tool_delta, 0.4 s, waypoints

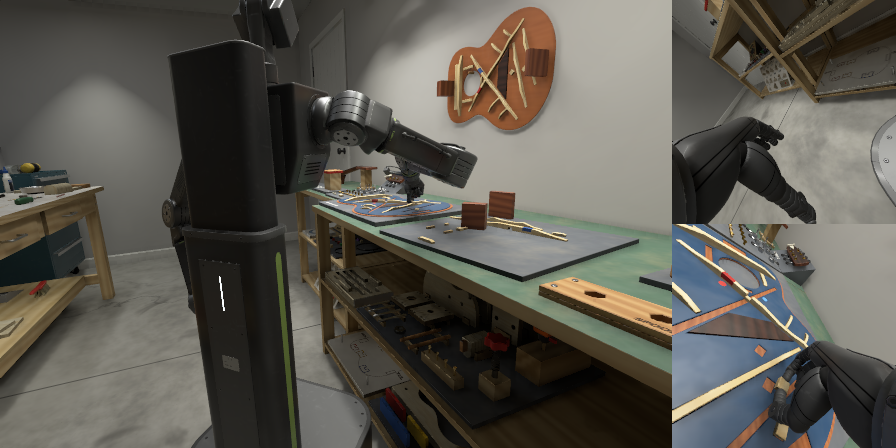R 275 213 1262, 1 100 -1, 43 0 90, 5, tips 15 27 90, 15 50 91, 6 37 55, -8 35 49, -18 34 44. L -393 599 1056, -2 100 7, -23 7 -97, 81, tips 13 10 103, 18 -89 104, 3 -90 105, -11 -90 102, -24 -88 86. Base. Camera 1035, -1 22 98, 100 5 0

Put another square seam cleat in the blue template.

R508504518500500499496t500503499i501497499m500500500r500500500l500500500 L500500500 B500500500
